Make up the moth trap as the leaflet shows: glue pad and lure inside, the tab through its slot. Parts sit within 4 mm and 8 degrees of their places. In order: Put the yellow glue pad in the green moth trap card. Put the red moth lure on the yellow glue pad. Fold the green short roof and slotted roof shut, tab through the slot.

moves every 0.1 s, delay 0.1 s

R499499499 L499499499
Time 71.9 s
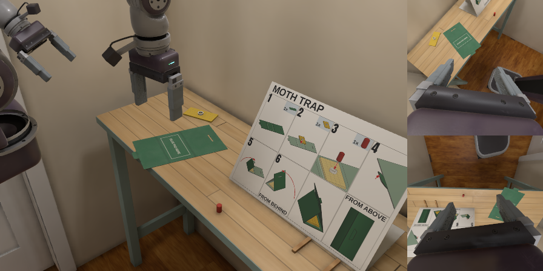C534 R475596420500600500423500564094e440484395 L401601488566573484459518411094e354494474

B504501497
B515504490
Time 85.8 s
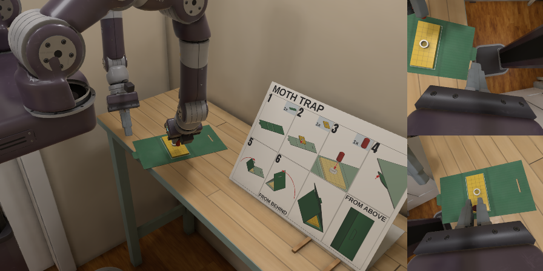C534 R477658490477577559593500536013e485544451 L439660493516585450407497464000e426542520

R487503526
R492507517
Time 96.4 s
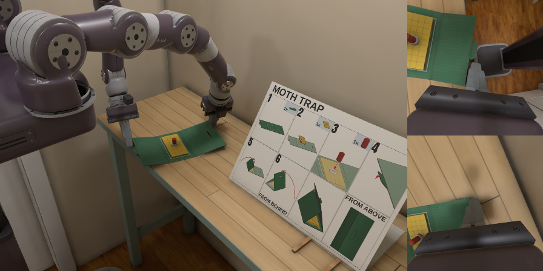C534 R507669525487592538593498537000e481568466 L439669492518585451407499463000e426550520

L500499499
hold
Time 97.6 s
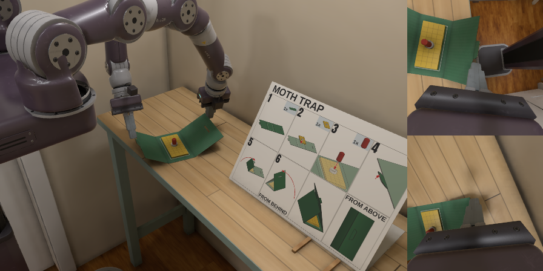C534 R504658523486592538593499537000e482555467 L442662494519586452407500464000e427544519

R479480491497499505500 L515485505503500493500
R476483489497499506500 L516488506503500493500
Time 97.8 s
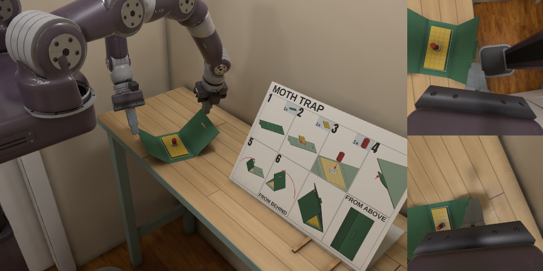C534 R500654522483592536593502537000e481549467 L445659494522586453407504464000e427541518

R473487488497500507500 L518490507503500493500
R473491488497500507500 L519493507503500493500
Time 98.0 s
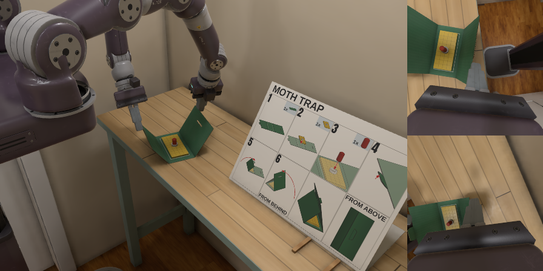C534 R495650520479592534593507537000e480544467 L448656496526585455407509464000e426538518

R473494488498500506500 L519495507503500493500
R473502488 L518498507504500490500
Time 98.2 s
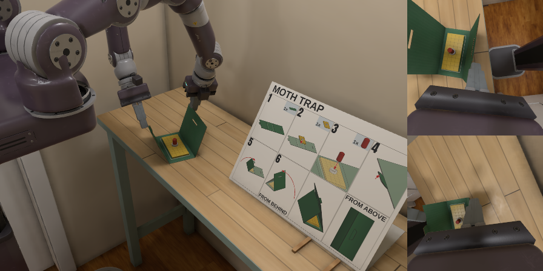C534 R490649518475591533592512537000e479540467 L453655498530585456408514464000e426538517

R476510489499499502500 L516500506505499487500
R482513492 L515502506505499486500
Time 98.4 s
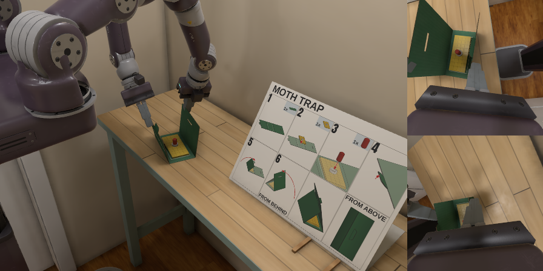C534 R484650515474591532592514537000e477538467 L456655499536583459409522465000e425538517

R486513493 L514504506506500486500
R491513496500500500500 L513506505506500487500
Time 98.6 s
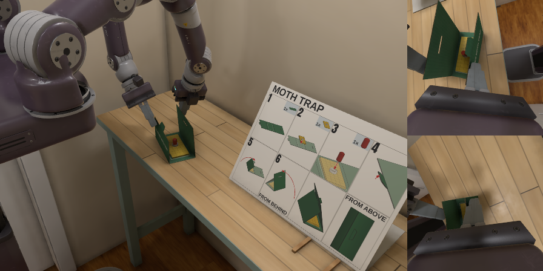C534 R480653514473591532592515537000e476540469 L460656501547580463413535466000e423542515

R495506498 L512506504505499488500
R496503498 L510506503503499492500
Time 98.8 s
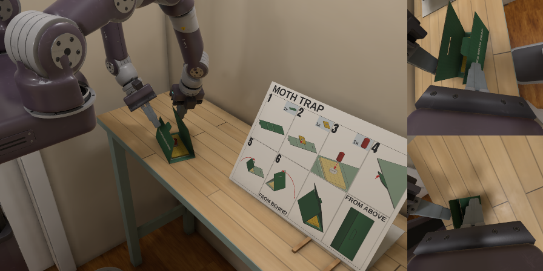C534 R480655514473591532592514537000e475541469 L462657501552578465415542467000e422543515

R497501497 L507506502502500495500
L504503501
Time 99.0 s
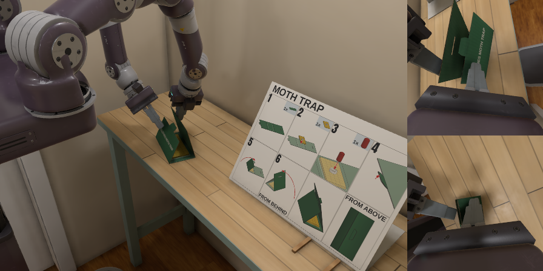C534 R479655513473591532592514537000e475541469 L465659502557575467418547468000e421547515

hold
hold
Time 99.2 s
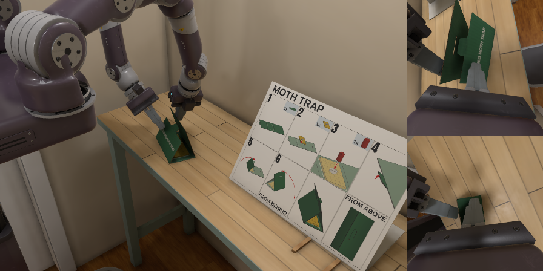C534 R479655513473591532592514537000e475541469 L465659502557575467418548468000e421548515

hold
R498500499
